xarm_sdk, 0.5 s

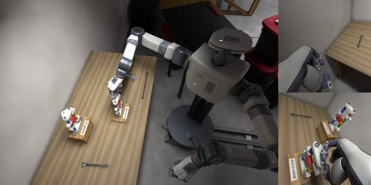R 498 -394 197, 3 5 -100, 99 -17 2, 0, tips 8 36 107, 26 55 108, 7 45 74, -10 41 66, -22 40 60. L 632 138 278, 2 -36 -93, -100 4 -4, 14, tips 17 -26 107, 17 -68 108, 6 -43 74, -10 -40 66, -22 -39 60. Base. Camera 840 169 1157, -39 -40 -83, -68 73 -4
right.set_servo_cartesian([497.6, -393.8, 196.9, 178.9, -2.9, 80.6])
right.set_gripper_position(0)
right.move_thumb(8.4, 36.1, 107.1)
right.move_index(26.1, 54.7, 107.9)
right.move_middle(6.6, 44.9, 74.3)
right.move_ring(-9.7, 40.8, 66.1)
right.move_little(-21.8, 39.6, 59.6)
left.set_servo_cartesian([632.1, 138.2, 278.1, -177.7, -21.3, -93.1])
left.set_gripper_position(125)
left.move_thumb(17.4, -26.5, 106.7)
left.move_index(17.2, -67.6, 107.8)
left.move_middle(6.4, -43.4, 74.0)
left.move_ring(-10.1, -39.9, 66.2)
left.move_little(-21.7, -38.8, 59.7)
base.move(0.0, 0.0, 0.0)

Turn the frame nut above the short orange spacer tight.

right.set_servo_cartesian([497.8, -393.9, 196.6, 178.9, -2.9, 80.5])
right.set_gripper_position(1)
right.move_thumb(15.0, 37.7, 105.3)
right.move_index(20.8, 52.5, 106.6)
right.move_middle(6.6, 45.0, 74.2)
right.move_ring(-9.8, 40.8, 65.4)
right.move_little(-21.6, 39.7, 59.7)
left.set_servo_cartesian([632.2, 138.2, 278.0, -177.7, -21.3, -93.1])
left.move_thumb(17.2, -26.0, 106.5)
left.move_index(17.1, -67.7, 107.5)
left.move_middle(6.4, -43.5, 74.2)
left.move_ring(-10.2, -39.8, 66.2)
left.move_little(-21.4, -38.8, 59.7)
